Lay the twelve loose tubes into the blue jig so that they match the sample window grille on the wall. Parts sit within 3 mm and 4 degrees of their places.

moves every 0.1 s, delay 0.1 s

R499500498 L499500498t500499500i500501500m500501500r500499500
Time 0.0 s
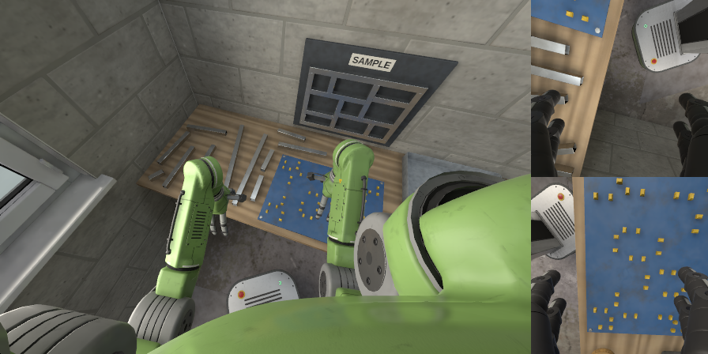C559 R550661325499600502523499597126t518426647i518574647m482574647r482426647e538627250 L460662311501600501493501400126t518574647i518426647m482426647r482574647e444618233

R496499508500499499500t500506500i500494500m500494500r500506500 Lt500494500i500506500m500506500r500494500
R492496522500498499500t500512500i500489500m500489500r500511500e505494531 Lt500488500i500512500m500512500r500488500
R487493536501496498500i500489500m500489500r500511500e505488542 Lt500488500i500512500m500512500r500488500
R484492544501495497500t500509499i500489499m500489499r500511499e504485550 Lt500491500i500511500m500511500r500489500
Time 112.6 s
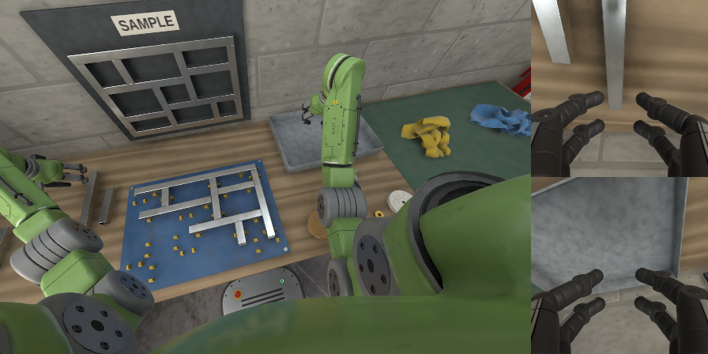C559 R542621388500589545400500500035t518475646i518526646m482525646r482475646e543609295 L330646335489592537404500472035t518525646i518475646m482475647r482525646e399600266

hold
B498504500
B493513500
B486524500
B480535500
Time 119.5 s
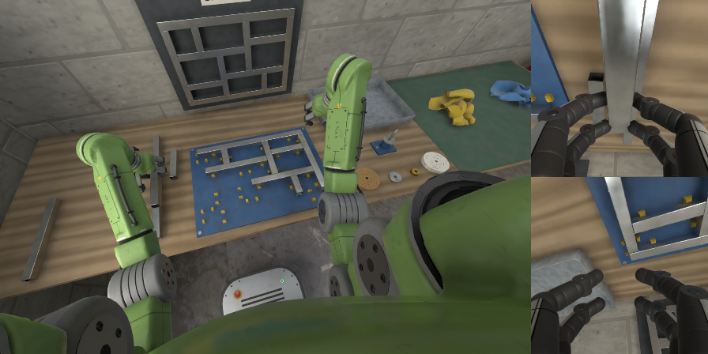C560 R544621382500589545400500500035t518475646i518526646m482525646r482475646e545610286 L402646341489592538404499472019t518517646i518482645m482483646r482518645e440614246

L558502503
L558503503
L558503502
L558503502
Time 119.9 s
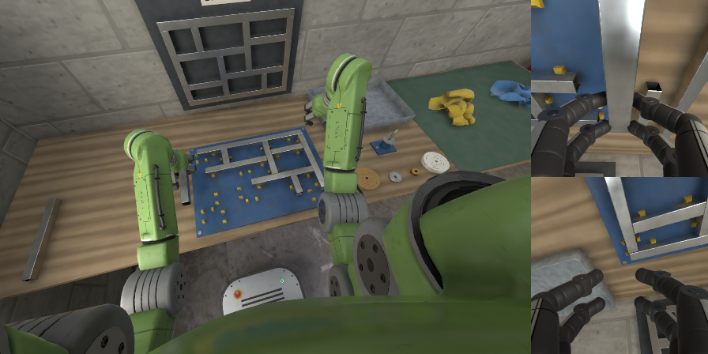C560 R544621382500589545400500500035t518475646i518526646m482525646r482475646e545610286 L427646343489592538404499473019t518517646i518482645m482483646r482518645e447614243

L557503502
L557504502
L557505501
L556506500499501500500
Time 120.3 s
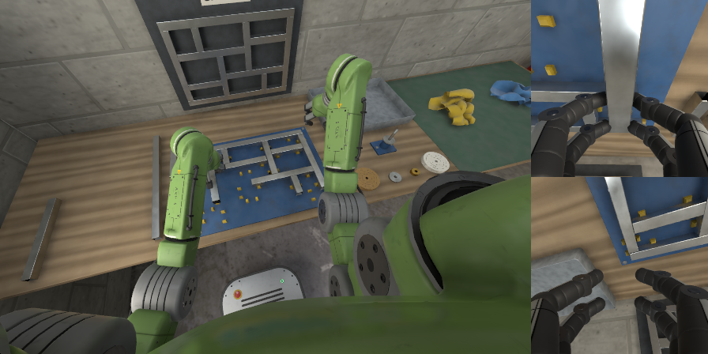C560 R544621382500589545400500500035t518475646i518526646m482525646r482475646e545610286 L451648346489592538404499472019t518517646i518482645m482483646r482518645e452614244

L554505500
L546504499
L536505498
L520503497
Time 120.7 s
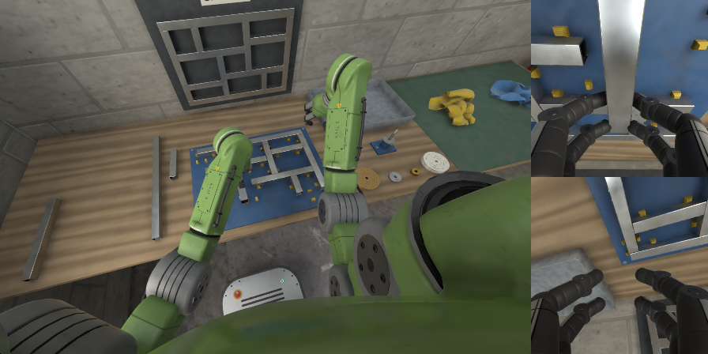C560 R544621382500589545400500500035t518475646i518526646m482525646r482475646e545610286 L473650347488592537404498473019t518517646i518482645m482483646r482518645e458612249

L507501497
hold
L498501497500500499500
hold
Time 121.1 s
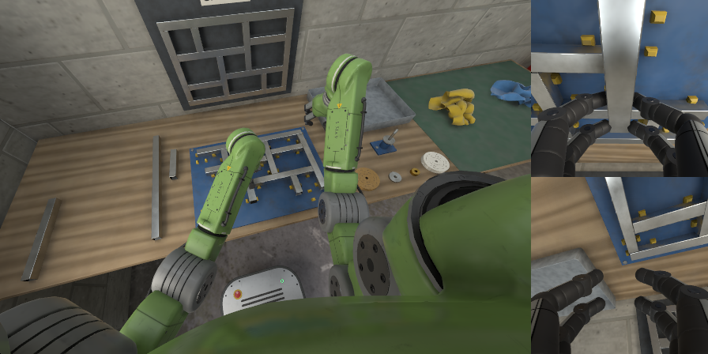C560 R544621382500589545400500500035t518475646i518526646m482525646r482475646e545610286 L479650347489592537404499473019t518517646i518482645m482483646r482518645e460612250

hold
L500500498
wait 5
L499501496
L498501496
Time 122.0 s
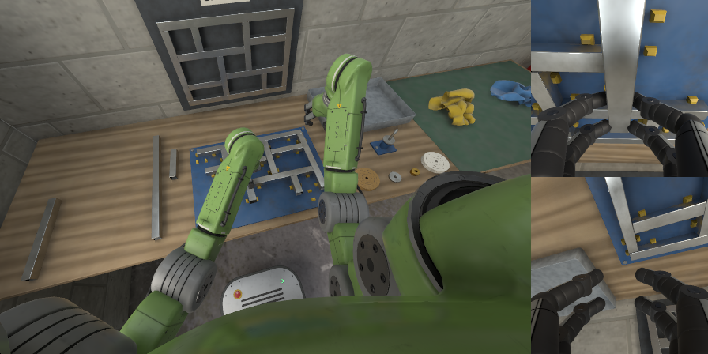C560 R544621382500589545400500500035t518475646i518526646m482525646r482475646e545610286 L478650347489592537404500473019t518517646i518482645m482483646r482518645e460612250

hold
hold
L500501497
L500502497
L500508498
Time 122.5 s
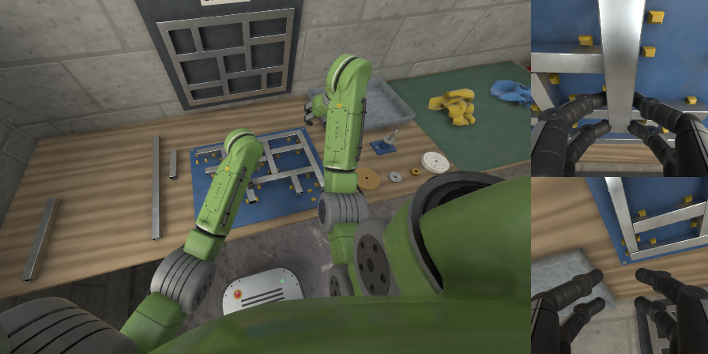C560 R544621382500589545400500500035t518475646i518526646m482525646r482475646e545610286 L478650347489592537404500473019t518517646i518482645m482483646r482518645e460612249

L499515499500501500500
L499516500
L501512500
L501509500
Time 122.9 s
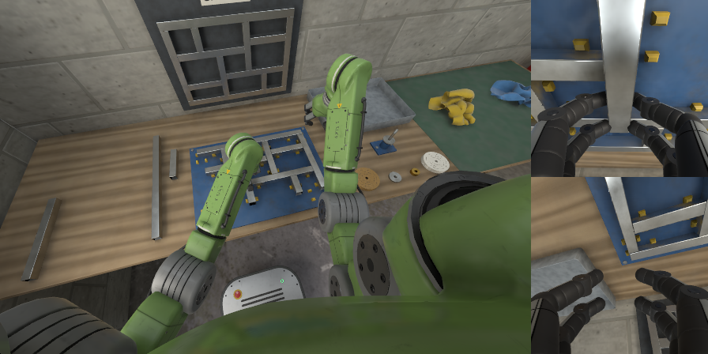C560 R544621382500589545400500500035t518475646i518526646m482525646r482475646e545610286 L478655347489592537403499474019t518517646i518482645m482483646r482518645e459614249

L501507499
L500508498
L500509498
L500507498
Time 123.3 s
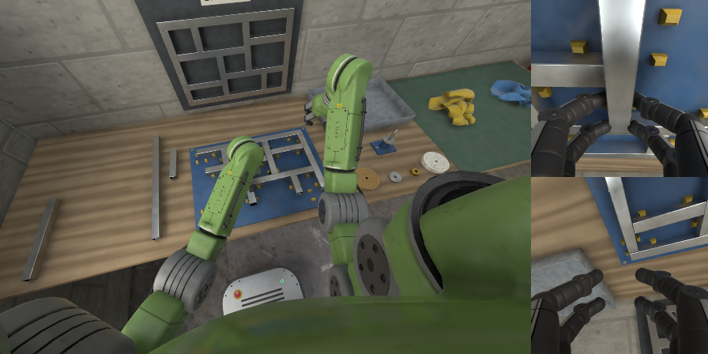C560 R544621382500589545400500500035t518475646i518526646m482525646r482475646e545610286 L478659348489592537403499474019t518517646i518482645m482483646r482518645e460615249

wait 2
L500500497
Lt500484493i500523490m500525489r500476490
L500502497t500494498i500509497m500510497r500491497
L500503497t500501500i500499500m500499500r500501500
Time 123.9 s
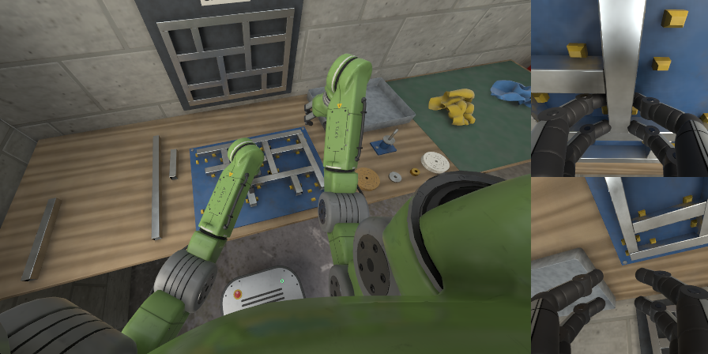C560 R544621382500589545400500500035t518475646i518526646m482525646r482475646e545610286 L479660348489592537403499474019t518517646i518482645m482483646r482518645e460615249

Lt500501500i500499500
Lt500501500i500498500m500498500r500501500
L499500498t500502500i500498500m500498500r500501500
L499497498t500504500i500496500m500496500r500504500
L500483498i500496500
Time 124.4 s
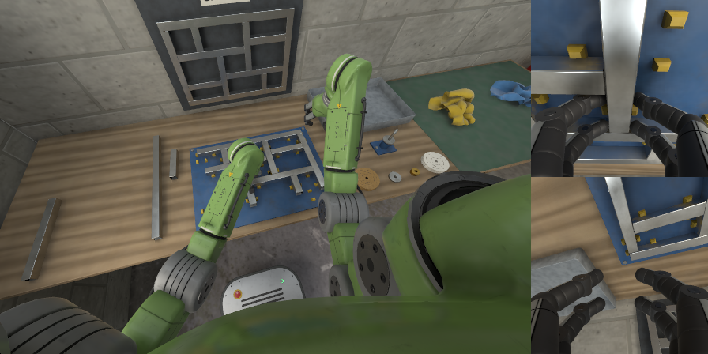C560 R544621382500589545400500500035t518475646i518526646m482525646r482475646e545610286 L478660348489592537403499474025t518521646i518480646m482480646r482521646e460615249

L498470498m500496500
L487470499t500502500
L472479501i500498500m500498500r500501500
L457488504500501500500i500499501r500501501
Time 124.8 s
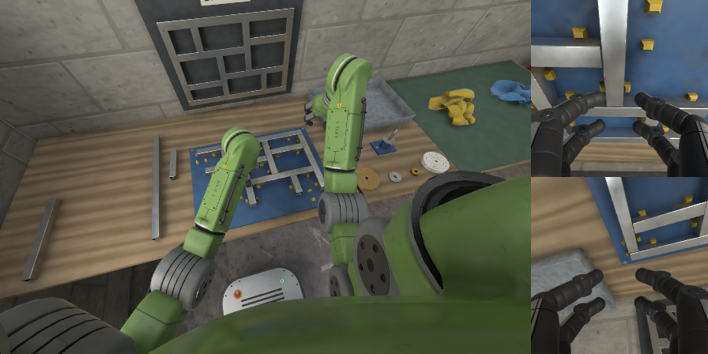C560 R544621382500589545400500500035t518475646i518526646m482525646r482475646e545610286 L475650349489592537403500474032t518524646i518476646m482476646r482524646e459612250

L447493507i500499501r500501501
L443497507500501500500m500499500
L444499507
L444501506500501501500
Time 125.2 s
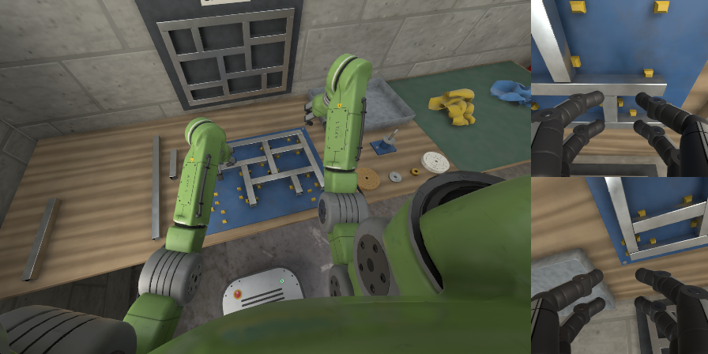C560 R544621382500589545400500500035t518475646i518526646m482525646r482475646e545610286 L453646352491592537403500475034t518525646i518475647m482475646r482525647e454611251

L444502506
L444502506501501500500
L444503506
L445504507
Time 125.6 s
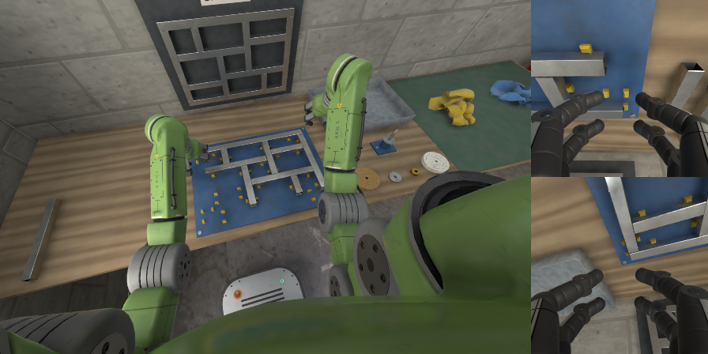C560 R544621382500589545400500500035t518475646i518526646m482525646r482475646e545610286 L429647356492592538403500477034t518525646i518475647m482475646r482525647e447611254

L447505507500501501500
L454505505
L464505503
L479503500
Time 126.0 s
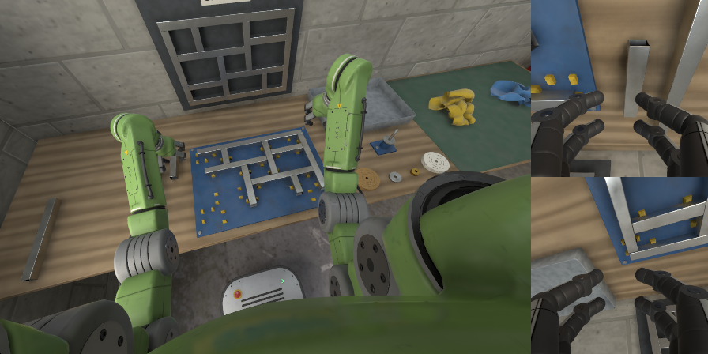C560 R544621381500589545400500500035t518475646i518526646m482525646r482475646e545610286 L408649359492592537402500478034t518525646i518475647m482475646r482525647e439610259

L493501498
hold
hold
hold
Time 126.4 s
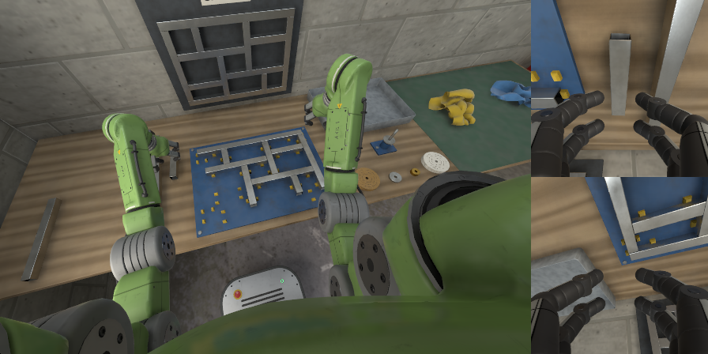C560 R544621381500589545400500500035t518475646i518526646m482525646r482475646e545610286 L405649359491592538402500478034t518525646i518475647m482475646r482525647e437610261

hold
L501501498
L502501498
L502501498
hold
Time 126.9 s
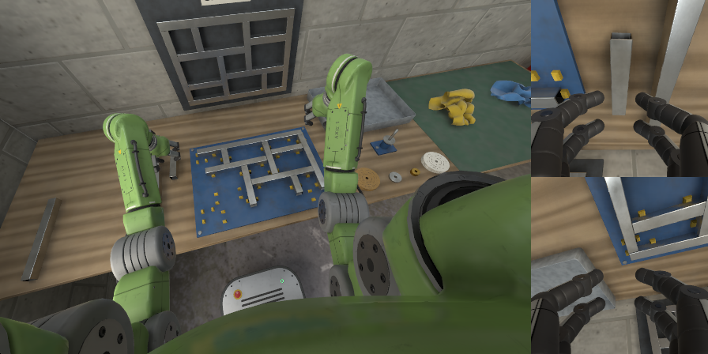C560 R544621381500589545400500500035t518475646i518526646m482525646r482475646e545610286 L405649359491592538402500478034t518525646i518475647m482475646r482525647e437610261

hold
L500515498
L500528498
L501530497
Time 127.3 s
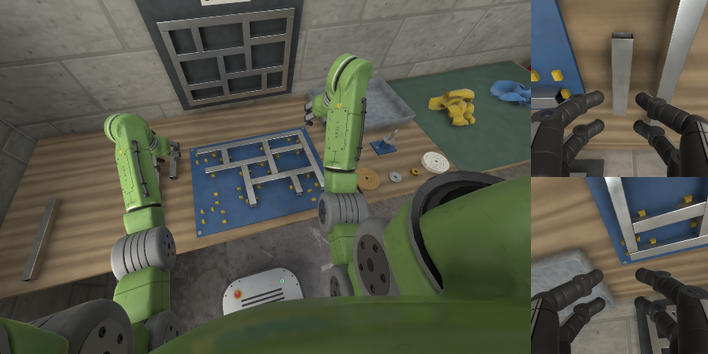C560 R544621381500589545400500500035t518475646i518526646m482525646r482475646e545610286 L405651360491592538402500478034t518525646i518475647m482475646r482525647e437611261

L501522497501500500500
L501516497
L500511497t500498501i500503500m500502501r500497500
L500507497t500496501i500505500m500504501r500495500
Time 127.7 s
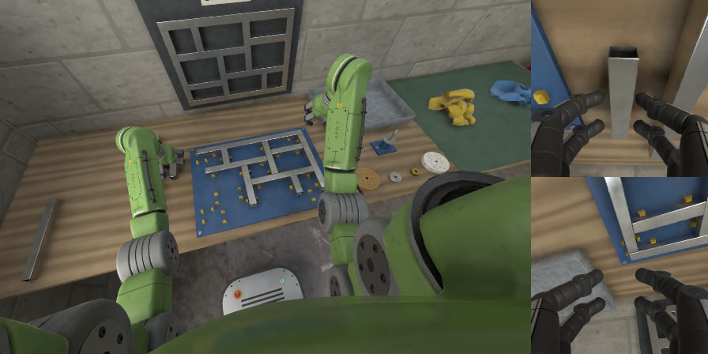C560 R544621381500589545400500500035t518475646i518526646m482525646r482475646e545610286 L405661360491592538402500478034t518525646i518475647m482475646r482525647e437615259

L501504498i500505500m500505500r500494500
Lt500494500i500505500m500506500r500494500
Lt500495500i500505500m500506500r500495500
L500504497t500495498i500506498m500506498r500494498
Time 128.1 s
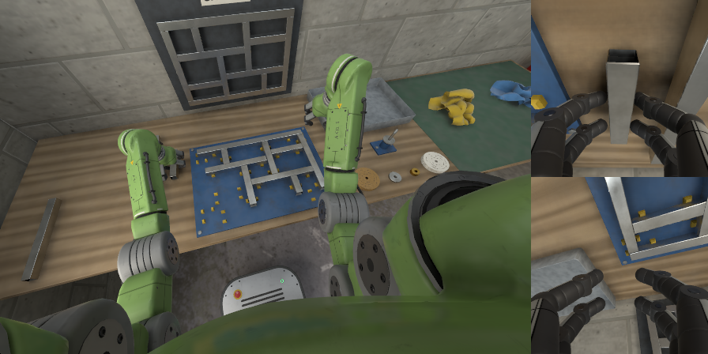C560 R544621382500589545400500500035t518475646i518526646m482525646r482475646e545610286 L405662360491592538402500478026t518521647i518478647m482479647r482520647e437615259

Lt500488495i500518494m500518493r500482493
Lt500482492i500527488m500527487r500473487
L500503497t500484493i500524490m500524489r500476489
L500502497
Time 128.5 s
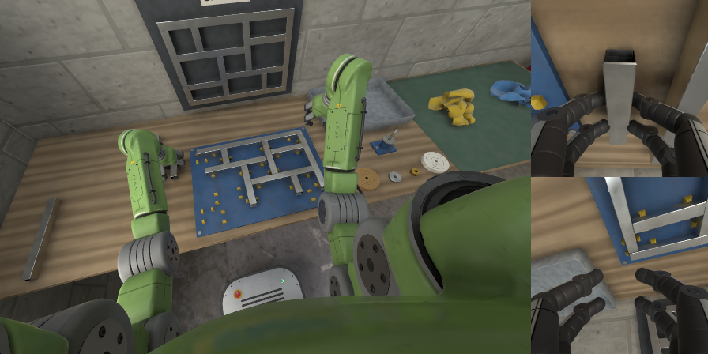C560 R544621382500589545400500500035t518475646i518526646m482525646r482475646e545610286 L405663360491592538402500478019t518517646i518481646m482482646r482517646e437615259

L500497497
L500489497
L500475498t500487495i500519493m500520492r500480492
L502466496500501500500t500490496i500516494m500517493r500484493
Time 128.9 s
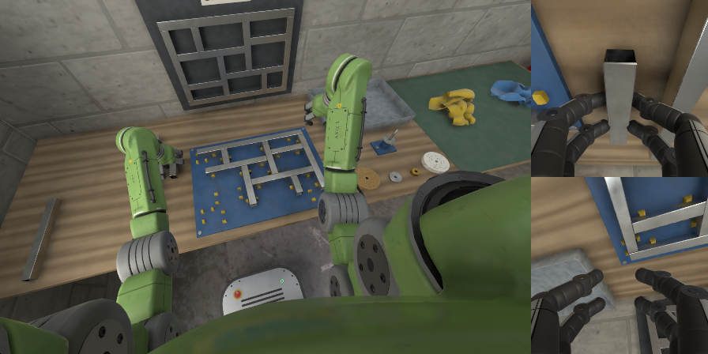C560 R544621381500589545400500500035t518475646i518526646m482525646r482475646e545610286 L405659359491592538402500478019t518517646i518482646m482482646r482517646e437614259

L509470492500504500500t500489496i500517494m500518493r500483493
L517482487500508500500t500487495i500520493m500520492r500480492
L522492484500513500500t500485494i500522491m500523490r500477490
L523497484500517500500t500484493i500523490m500524489r500476489
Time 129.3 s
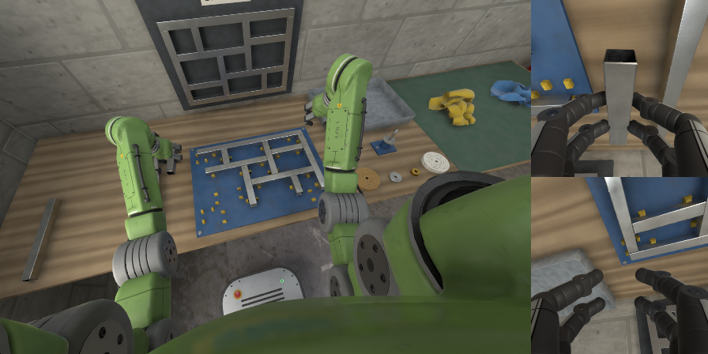C560 R544621381500589545400500500035t518475646i518526646m482525646r482475646e545610286 L410649357494592539401500486020t518517646i518482646m482482646r482517646e438611258

L523499484500519499500
L523500483500519499500t500485494m500523490r500477490
L523500483500519500500
L523500483500519500500
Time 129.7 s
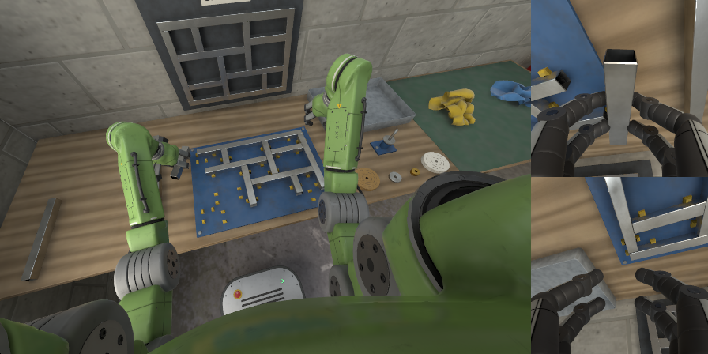C560 R544621381500589545400500500035t518475646i518526646m482525646r482475646e545610286 L420648351505592539401500513019t518517646i518482646m482482646r482517646e441612252

L524501483500519500500
L524501483500519499500
L523502483499519499500
L523502484500519500500
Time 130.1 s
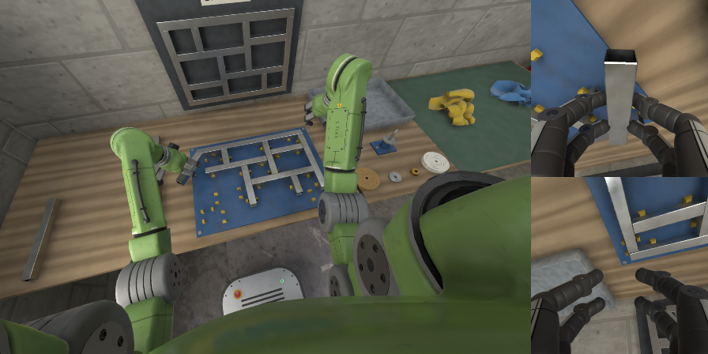C560 R544621382500589545400500500035t518475646i518526646m482525646r482475646e545610286 L430648345516592536408500540019t518517646i518482646m482482646r482517646e443613248

L523502484500519500500
L523502483500518500500
L523502483500518500500
L523503483500519499500
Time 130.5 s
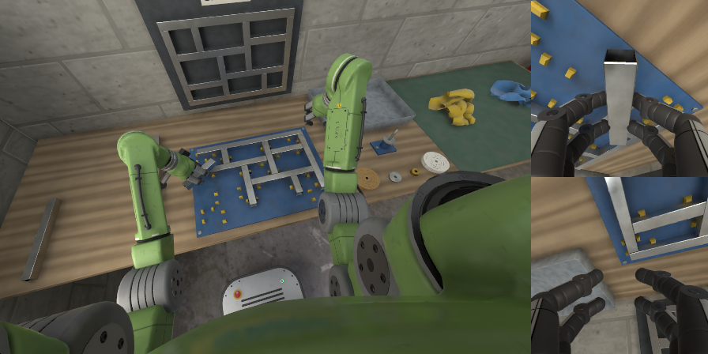C560 R544621382500589545400500500035t518475646i518526646m482525646r482475646e545610286 L440648339524592531422499563019t518517646i518482646m482482646r482517646e445613244

L524503484500519499500
L524504484499519500500
L523503484499519500500
L523503483500519500500
